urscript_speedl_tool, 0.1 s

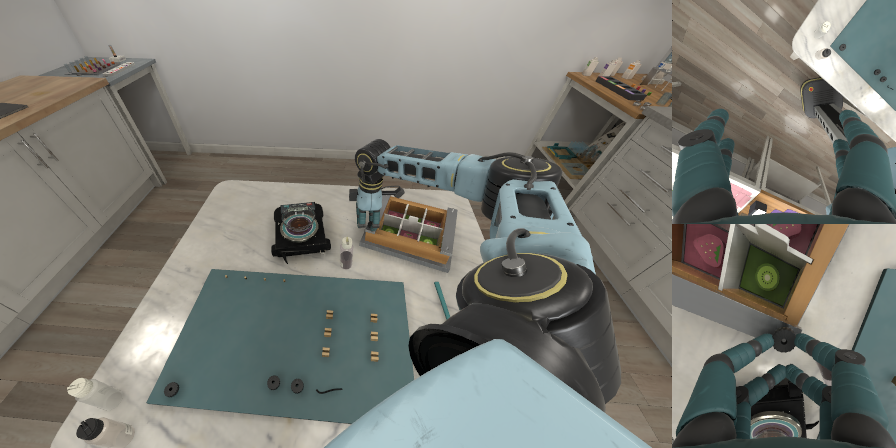R 89 559 551, 0 100 0, 4 0 -100, 19, tips 19 -17 130, 19 18 131, -19 7 127, -19 -4 127. L -480 178 -110, 0 100 0, 85 0 53, 112, tips 19 66 131, 19 -66 131, -19 -66 131, -19 66 131. Base. Head -43 46. Camera 653, 0 71 70, 100 0 0

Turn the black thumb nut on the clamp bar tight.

speedl(in_tool([0.003, -0.032, 0.000, 0.01, -0.01, 2.11]), a=5) # right
rq_move(246) # right
set_thumb([0.000, 0.000, 0.000]) # right
set_index([0.000, 0.000, 0.000]) # right
set_middle([0.000, 0.000, 0.000]) # right
set_ring([0.000, -0.010, 0.000]) # right
speedl(in_tool([0.000, 0.000, 0.000, 0.00, 0.00, 0.00]), a=5) # left
rq_move(0) # left
set_thumb([0.000, 0.000, 0.000]) # left
set_index([0.000, 0.000, 0.000]) # left
set_middle([0.000, 0.000, 0.000]) # left
set_ring([0.000, 0.000, 0.000]) # left
set_base([0.000, 0.000, 0.00])
set_head([0.00, 0.00])
